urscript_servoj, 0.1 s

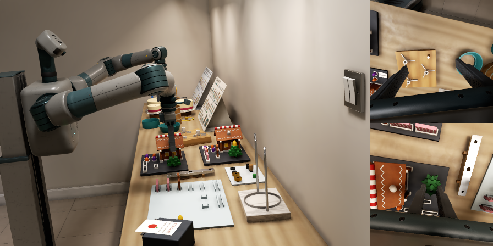R joints 107 21 -109 109 -79 74 86, 542 -47 104, 0 0 -100, -5 -100 0, 29. L joints 115 65 -101 101 -78 99 -128, 553 451 226, 0 0 -100, -28 96 0, 128. Torso joints 609. Base. Camera 411 -1873 643, 10 97 -23, 99 -13 -8
servoj([1.8638, 0.3731, -1.8956, 1.8954, -1.3798, 1.2862, 1.5042]) # right
rq_move(198) # right
servoj([2.0044, 1.1428, -1.7648, 1.7614, -1.3565, 1.7326, -2.2411]) # left
rq_move(0) # left
set_torso([0.609])
set_base([0.000, 0.000, 0.0000])

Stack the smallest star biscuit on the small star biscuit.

servoj([1.8448, 0.3728, -1.9073, 1.8963, -1.4023, 1.2730, 1.5089]) # right
rq_move(201) # right
set_base([0.000, 0.000, 0.0006])
